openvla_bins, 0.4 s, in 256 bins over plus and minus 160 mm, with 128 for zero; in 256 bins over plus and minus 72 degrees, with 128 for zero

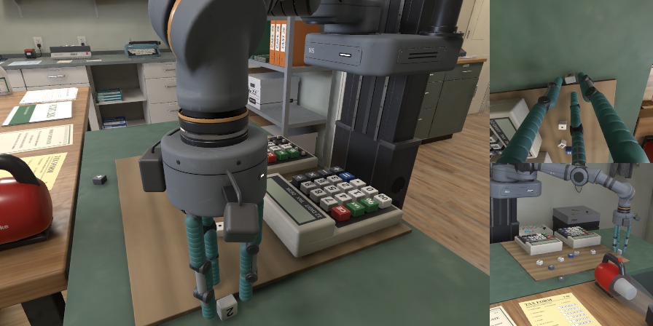R -27 154 364, 1 91 42, -51 36 -78, 40. Camera 328, 0 -90 -43

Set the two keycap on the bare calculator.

128 132 130 128 128 128 80
